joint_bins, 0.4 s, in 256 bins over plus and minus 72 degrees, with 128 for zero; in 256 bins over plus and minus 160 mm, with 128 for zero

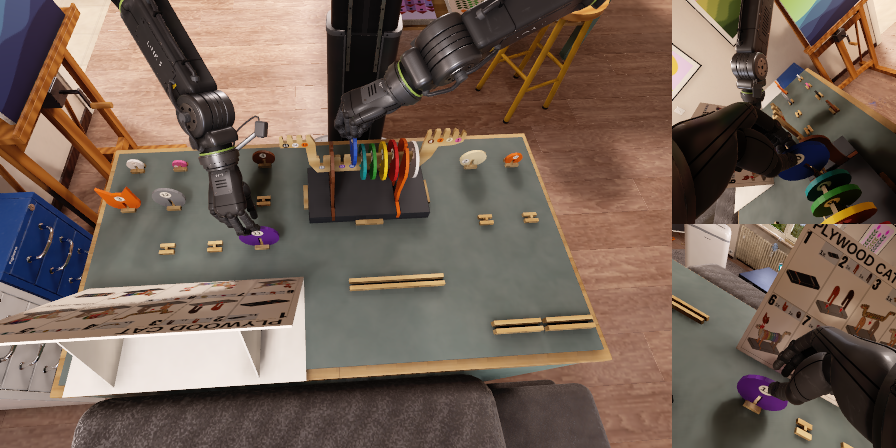R joints 66 45 -98 76 45 -22 63, 621 -220 115, 7 23 -97, 99 6 9, 15, tips 12 26 105, 20 53 106, 5 53 105, -8 34 55, -18 33 50. L joints 83 26 -103 90 106 -34 -33, 495 -39 224, 0 -10 -99, -10 99 -10, 1, tips 12 -32 104, 20 -46 105, 6 -46 105, -9 -35 47, -18 -35 43. Torso joints 911. Base. Camera 931 -64 710, -46 0 -89, -3 100 1

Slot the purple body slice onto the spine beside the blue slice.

128 128 128 128 128 128 128 47 128 128 128 128 128 128 128 128 128 128 128 128 128 128 128 126 127 128 126 127 129 127 0 128 128 128 128 128 128 128 128 128 128 128 128 128 128 128 128 128 128 128
